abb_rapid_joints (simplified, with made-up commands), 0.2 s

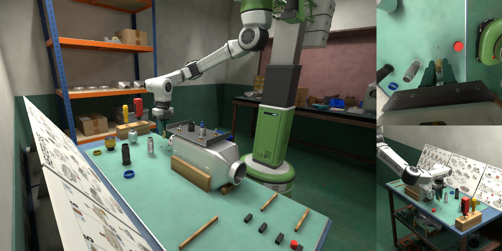R joints 85 66 -102 95 -115 81 105, 698 -224 101, 0 0 -100, -100 1 0, 20. Torso joints 509. Base. Camera 1186 484 407, -65 -70 -30, -74 68 2
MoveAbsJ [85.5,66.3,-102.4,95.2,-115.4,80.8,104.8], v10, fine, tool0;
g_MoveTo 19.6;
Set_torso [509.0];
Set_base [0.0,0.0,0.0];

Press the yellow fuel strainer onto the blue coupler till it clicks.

MoveAbsJ [83.4,68.8,-99.9,103.7,-113.1,86.2,113.2], v300, fine, tool0;
g_MoveTo 0.0;
